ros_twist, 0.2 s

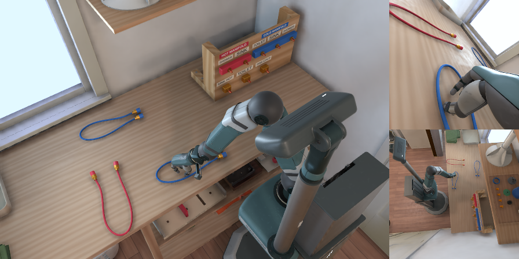R 428 254 16, 2 1 -100, 84 54 2, 10, tips 15 29 124, 16 65 125, 6 44 74. Base. Camera -252 579 1273, 53 -31 -79, -57 -82 -5

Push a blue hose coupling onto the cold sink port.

twist: {linear: {x: -0.121, y: -0.194, z: 0.007}, angular: {x: -0.25, y: 0.51, z: -0.25}}
gripper: {position: 0.011}
thumb: {thumb_x: 0.000, thumb_y: 0.000, thumb_z: 0.000}
index: {index_x: 0.000, index_y: 0.000, index_z: 0.000}
middle: {middle_x: 0.000, middle_y: 0.000, middle_z: 0.000}
cmd_vel: {linear: {x: 0.000, y: 0.000}, angular: {z: 0.00}}
